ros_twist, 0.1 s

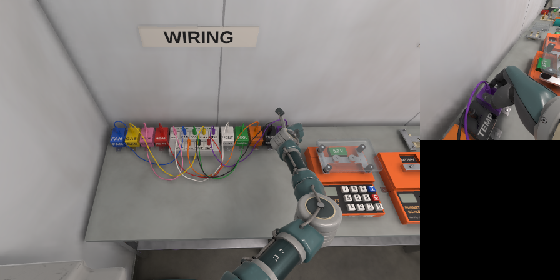R 715 -518 63, 59 14 -79, 25 -97 2, 3, tips 18 37 124, 15 64 127, 6 45 63, -10 43 56, -22 42 51. Base. Camera 114 -176 910, 54 -2 -84, -2 -100 1

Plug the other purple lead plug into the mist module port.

twist: {linear: {x: 0.000, y: 0.000, z: 0.000}, angular: {x: 0.00, y: 0.00, z: 0.00}}
gripper: {position: 0.005}
thumb: {thumb_x: 0.000, thumb_y: 0.000, thumb_z: 0.000}
index: {index_x: -0.003, index_y: 0.018, index_z: -0.005}
middle: {middle_x: 0.000, middle_y: 0.000, middle_z: 0.000}
ring: {ring_x: 0.000, ring_y: 0.000, ring_z: 0.000}
little: {little_x: 0.000, little_y: 0.000, little_z: 0.000}
cmd_vel: {linear: {x: 0.000, y: 0.000}, angular: {z: 0.00}}
